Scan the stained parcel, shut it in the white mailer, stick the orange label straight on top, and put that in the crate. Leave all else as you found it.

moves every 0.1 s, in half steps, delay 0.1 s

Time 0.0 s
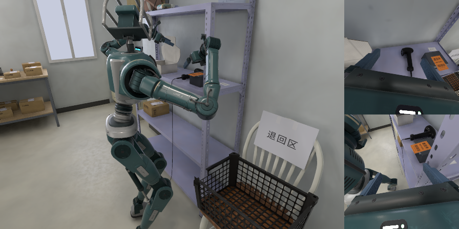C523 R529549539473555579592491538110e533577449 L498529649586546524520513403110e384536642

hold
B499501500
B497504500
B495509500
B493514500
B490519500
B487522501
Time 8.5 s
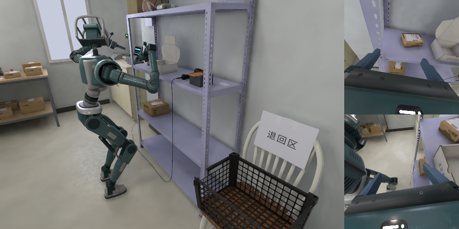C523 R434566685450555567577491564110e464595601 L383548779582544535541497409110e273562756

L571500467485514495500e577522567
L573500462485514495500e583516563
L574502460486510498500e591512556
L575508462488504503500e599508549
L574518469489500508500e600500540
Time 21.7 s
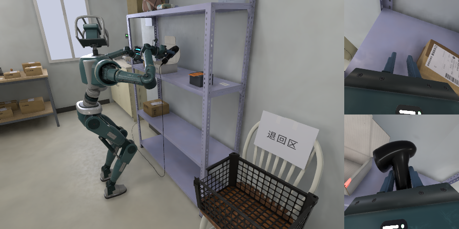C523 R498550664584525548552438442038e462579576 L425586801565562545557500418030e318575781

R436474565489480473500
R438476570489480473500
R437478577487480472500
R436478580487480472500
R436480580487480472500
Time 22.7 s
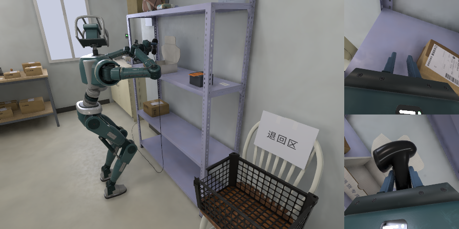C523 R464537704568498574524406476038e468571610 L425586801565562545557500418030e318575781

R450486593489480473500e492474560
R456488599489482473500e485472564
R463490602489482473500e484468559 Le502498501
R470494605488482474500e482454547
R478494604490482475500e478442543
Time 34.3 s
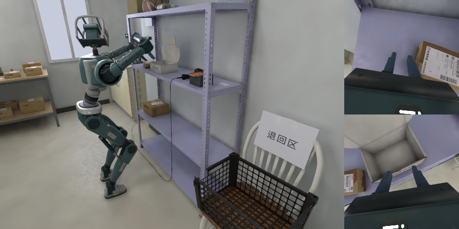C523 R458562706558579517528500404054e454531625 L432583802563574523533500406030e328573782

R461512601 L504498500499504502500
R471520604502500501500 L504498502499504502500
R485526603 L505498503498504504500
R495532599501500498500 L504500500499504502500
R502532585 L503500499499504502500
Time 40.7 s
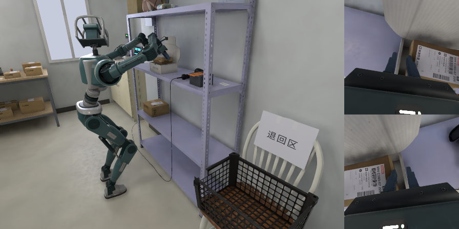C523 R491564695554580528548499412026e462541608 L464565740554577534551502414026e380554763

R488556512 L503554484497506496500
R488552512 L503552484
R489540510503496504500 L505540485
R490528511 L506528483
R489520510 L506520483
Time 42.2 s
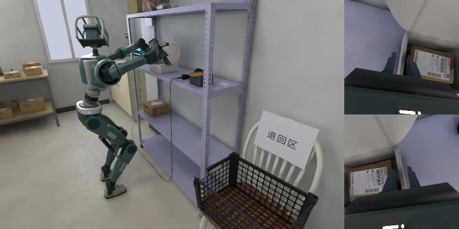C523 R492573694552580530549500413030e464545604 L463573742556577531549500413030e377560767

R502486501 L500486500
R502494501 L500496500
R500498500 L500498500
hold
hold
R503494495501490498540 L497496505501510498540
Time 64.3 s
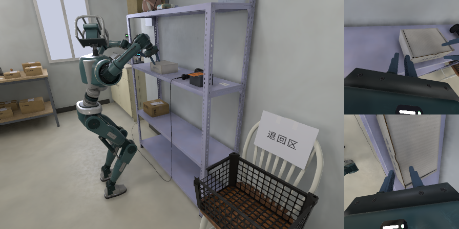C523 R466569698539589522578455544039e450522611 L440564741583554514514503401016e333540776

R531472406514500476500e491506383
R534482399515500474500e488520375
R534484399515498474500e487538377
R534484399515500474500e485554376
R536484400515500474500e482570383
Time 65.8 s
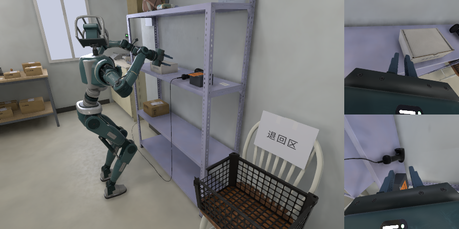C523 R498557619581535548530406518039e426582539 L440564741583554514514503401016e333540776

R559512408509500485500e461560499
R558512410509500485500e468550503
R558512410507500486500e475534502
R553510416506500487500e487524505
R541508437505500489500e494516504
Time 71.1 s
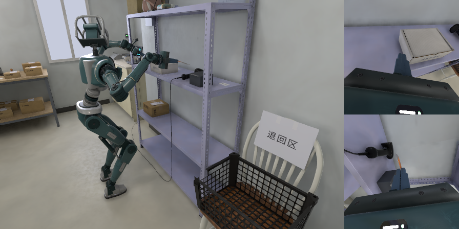C523 R507555617585518550516402509000e423584537 L440564741583554514514503401000e333540776

R471500599497500505500
R471500599498500504500
R472500597498500504500
R472500597497500505500e558408560 L507500499
R470498596e552406573 L516498499498504504500
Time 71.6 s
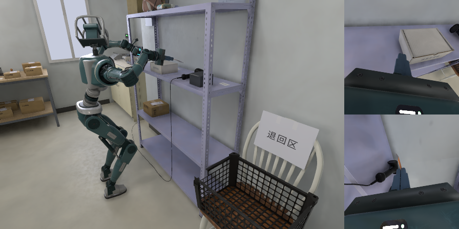C523 R499555644584523549520403511000e439564546 L440564740583554514514503401000e333540776

R470498596498500504500e547412579 L529496498498510508500
R468504596e543422593 L539494496500514509500
R467504595498500504500 L547494493499516511500
R464504596 L552494493499516513500
R464504596 L554494494499516513500
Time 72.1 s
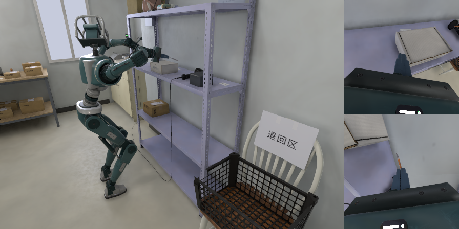C523 R490555670583527548523404513000e451541569 L448562740580560506505503400000e340537774

R462506595e515452609 L554492494499518513500
R461508592e505456611 L553492496500518513500
R459506591498500499500 L553492496501516512500
R459508591 L551494495499516511500
R460508590 L546494495499514511500
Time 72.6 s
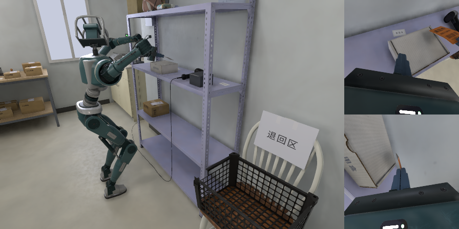C523 R479557696583527548524404513000e455529599 L463560738572569493488502401000e356536770

R466506577 L535496496500512509500
R475504552 L523496498500508504500
R486502531 L513498500499504502500
R493500514e492494516 L507498499
R497500507
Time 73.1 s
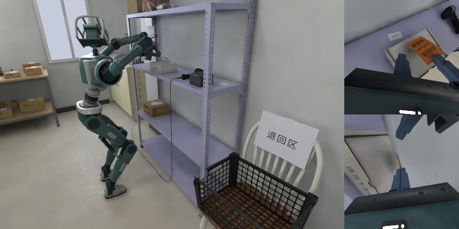C523 R472558714583528548524404514000e453527620 L471559738566574485478500402000e366538765

L503500499500500500500
hold
L500500500
hold
hold
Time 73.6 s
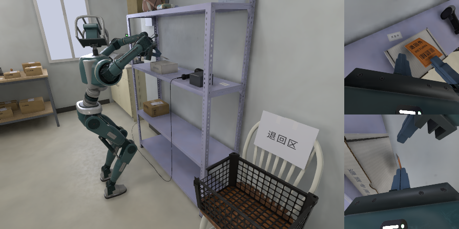C523 R471558715583528548524404514000e452527620 L472559737565574485478499402000e367538765

R504510497 L509502491
R506520496 L518504480
R509526495 L529508467502502501500
R508524497500498500500 L536510462
R504524495 L541510455
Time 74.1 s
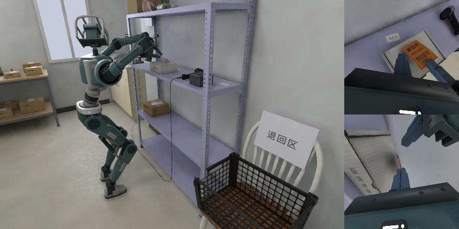C523 R472562714583528548524404514000e454528620 L476560733565574485477500403000e370537762

R502524496 L540512452
R499524497 L532520460e531498471
R496524498 L524528472e523502480
R495524497 L516526481
R495522497 L508524488500502500500
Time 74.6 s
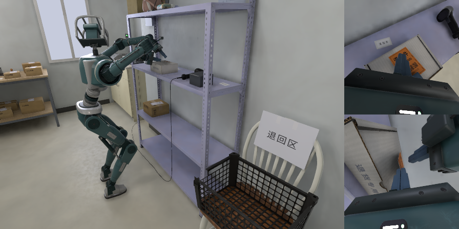C523 R473568713583528549524404514000e455531621 L485565723565574485477500403000e380537755

R496512498 L503524495
L500526500
L500524500
L498520499
L498516499
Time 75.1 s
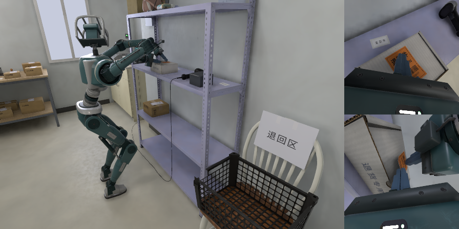C523 R472571713583528549524404514000e456532621 L486571721565574485477500403000e381540755

L500514500
L500514500
R500502500
hold
hold
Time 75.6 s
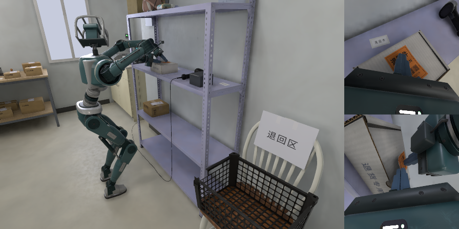C523 R472571713583528549524404514000e456532621 L486572721566574485477501403000e381540756

R500498500500500500511
R498496499
R488496492 L500516500
R476498484
R474498479
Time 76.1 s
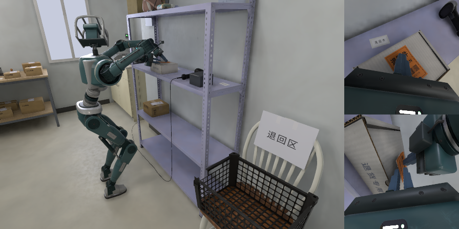C523 R471570712583527549524404513010e456532621 L486572721566573485477501403000e381540756

R480494473e494486484
R494490457e498486462
R503486442e502490439 L500512500
R509486434e504496427 L498502499
R511486434e501500423 L493490497
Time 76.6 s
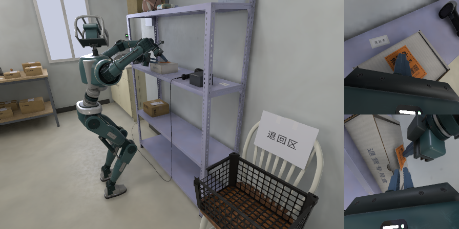C523 R467568702583527549524404514011e455529613 L486572721566573485477501403000e381540756

R508486444e498502435 L476484486
R506488459 L462484478
R503494479 L466502482
L483518490
L495522497
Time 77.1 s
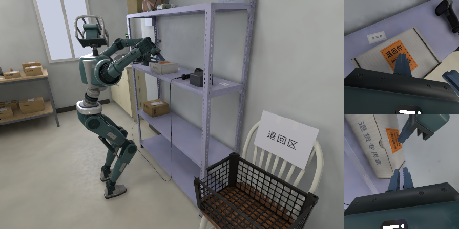C523 R469565689583527549524404514011e455530597 L480570717565574485477500403000e377537757

L498520499
L498514499
L498512499
L495500497
L490488493
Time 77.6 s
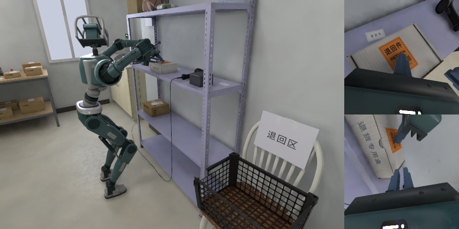C523 R469565689583527549524404514011e455530598 L479572717566574485477501403000e376538758

L476482484
L464486479
L468502483
L483516490e489492504
L494522495
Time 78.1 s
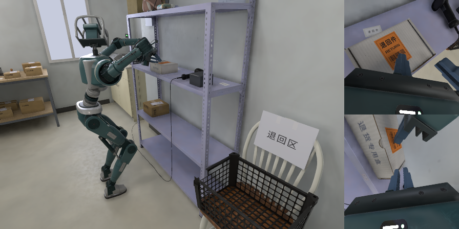C523 R469565689583527549524404514011e455530598 L473570713565574485477501403000e373535759

L498520499
hold
L499512502
hold
hold
R507500494505506509519 L499502502501500503530
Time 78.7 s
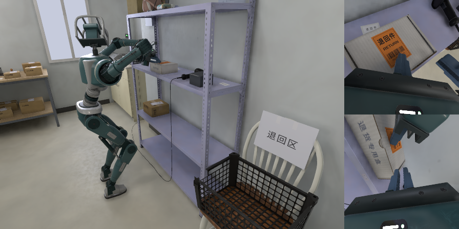C523 R469565689583527549524404514011e455530598 L472573713566574485477501403000e372535760

R515500487510512516500 L499490502
R522500482515518520500 L500474504500498500500
R524500478516520523500 L499464506500496500500
R524500478518520524500 L497468516499492502500
R524500478518520524500 L494476522501488503500
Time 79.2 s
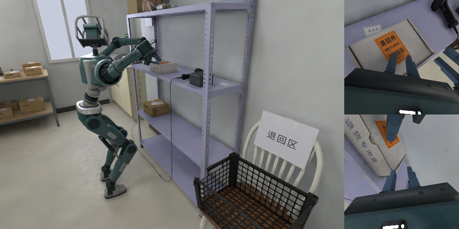C523 R473565686584535542538408501030e456532595 L472568714566574486478500402029e371533759

R524500478518522524500 L494488528501484503500
R524500478518522524500 L492494532500480504500
R523500480518520524500 L490500535500480504500
R523502480518520524500e497504483 L490502535498480504500
R522502482518520524500e499506484 L491504533498480504500
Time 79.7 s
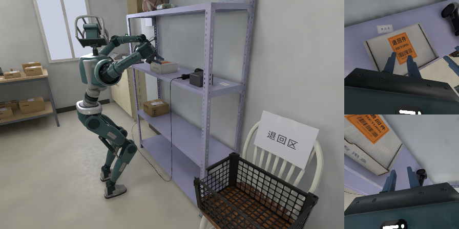C523 R479565680581548533556421477030e457535590 L469565721565576496493500400030e369530759

R521500483518520524500e501510487 L491502533500480504500
R524502487518520524500e503512493 L492504536500480504500
R526504492516520523500e504508497 L492504536500480504500
R524506500516520523500 L490502535500480504500
R524506505518520524500 L488502534500480504500
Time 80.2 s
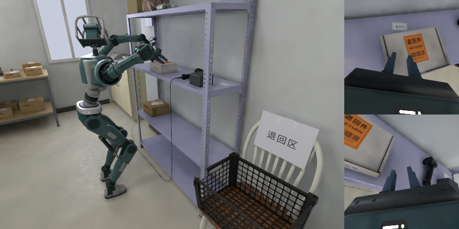C523 R486566676574561527566440454030e457537587 L467566730561579507512499401030e366528759

R526510510518520524500 L490504535498480504500
R528510515518522524500 L490504535498480504500
R526510519518522524500 L490506535499480506500e496490494
R527512522518520524500 L492508536499480506500
R527512522518520524500 L494512537500480504500
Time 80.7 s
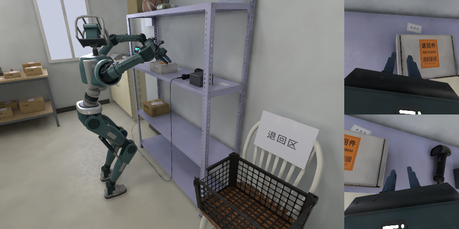C523 R493568679564573525565465433030e460540591 L464567740556581517531499405030e364527759

R527510522518520524500 L493514539500480504500
R527510524518520524500 L493516539500482504500
R527510522516520523500 L495516533500484504500
R523510517514516518500 L497514525499488502500
R514506513510510511500 L499510517500492500500
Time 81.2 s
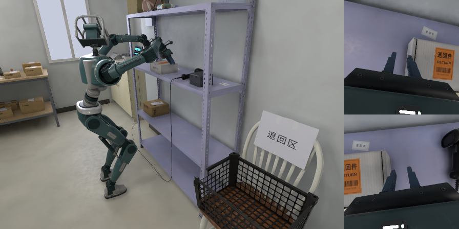C523 R500571685551582526556492418030e462542598 L462570750548584526547500412030e365527759

R507502508506506507500 L499504511
R505500504503504504500 L500502504500498500500
hold
hold
hold
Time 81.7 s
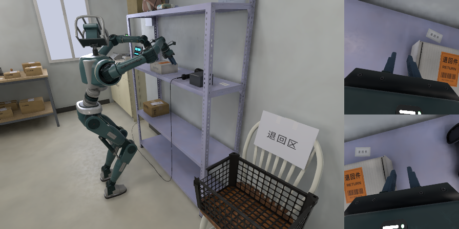C523 R502572687547584528551500414030e463543601 L462572753547584528551500414030e365528759

R498518499500502500500 L501520498
R496538500 L502538496501498503500
R495548502502502501500e503510493 L503546495
R496542505 L503542493500500500500
R494524508 L504528491
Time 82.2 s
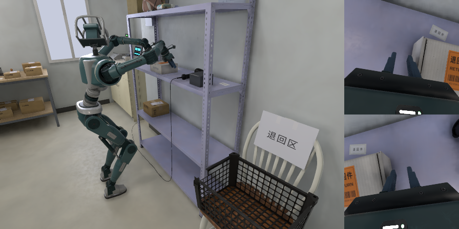C523 R502580687547584528550500413030e463545600 L462580752546584529552501414030e366529760

R491512514 L508512488
R491506515 L509504482
R491502515 L508502484
R492500512 L506502487
R495498511 L506498487
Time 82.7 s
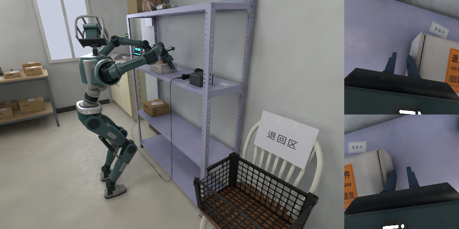C523 R500582690547584527550500413027e464546601 L464582750546584529552501415027e369530759

R495480511500498500500 L505480489
R493460510 L505460489
R493444510500494500500 L499446484498498499500
R495446511500490500500 L491446478500492500500e495470478
R496462514503484499500 L484460473501488498500e494468475
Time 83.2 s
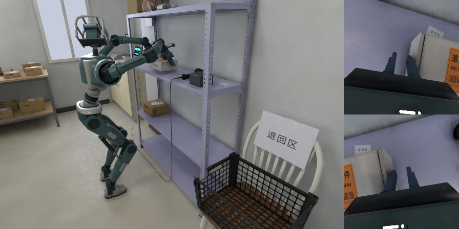C523 R501574690546584527551500414027e463544602 L463575749545584529554501416027e368528758

R496478514503480499500 L478476467499484497500
R497486516502476501500 L468488461498478499500
R497488521502472501500 L461490455500474500500
R495488520500468500500 L460488453500474500500
R492490521500468500500 L461488451498472499500
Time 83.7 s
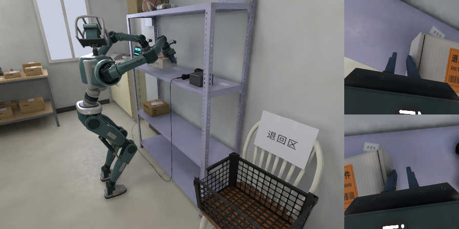C523 R502570692540584537567500426026e463544602 L454570742538584539570501428026e366521753

R492490523502468501500 L462490449499470497500
R489488524502466501500 L461490446501470498500
R486488524502466501500 L463488443500470500500
R484488525500464500500 L463488443500468500500e507470448
R480488528500464500500 L464488441499466497500
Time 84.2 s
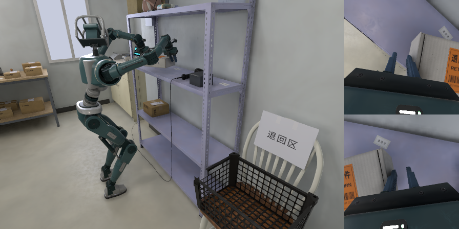C523 R503568695528584547586500449027e464547603 L442568729525584548587501451026e366514744

R477490529502464501500 L465488437499466497500
R475488530502462501500 L468488436501466498500
R473488529500462500500 L472488436500466500500
R469488528500462500500 L474488437498464499500
R468488527499464502500 L477490441499466497500
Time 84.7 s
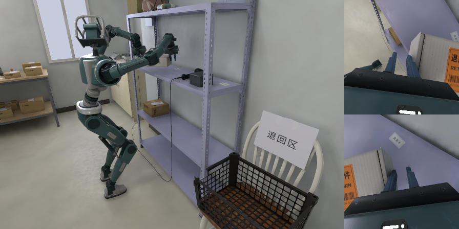C523 R500566701512584553598500479026e465548608 L432565714509584554598501482026e368508730

R469490523499470502500 L484492450501474498500
R474492517500478500500 L492492465501482498500
R480494510500488500500 L499494479499488497500
R483494508500492500500 L502496490
L504498495500498500500
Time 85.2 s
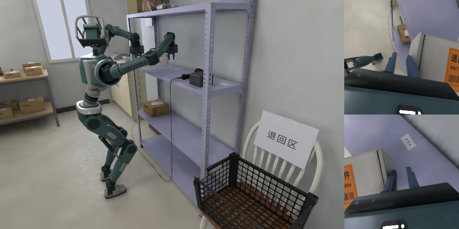C523 R496564704501584554600500499027e465549613 L427564704499584555600501501027e371506720

R487496505
hold
hold
L506496501499500497500
B499499500
B498497500
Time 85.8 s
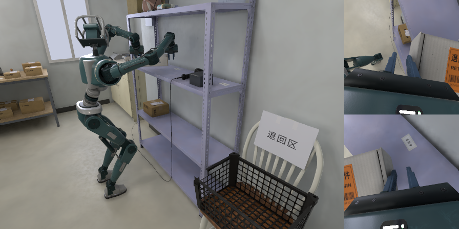C523 R496564705501584554600499500027e465549614 L427564703498584555600501502027e371506720

B497495500
B496493500
L509498500 B495491500
B493488500
B492486500
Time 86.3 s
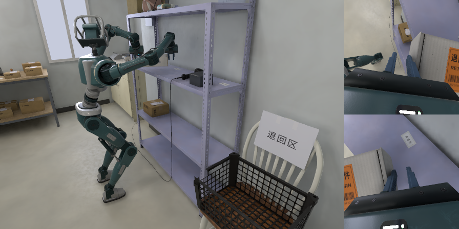C523 R496564701501584554600499500027e465549610 L427564699498584555600501502026e371506716

B491485500
B489483500
B488481500
B487479500
B487477500
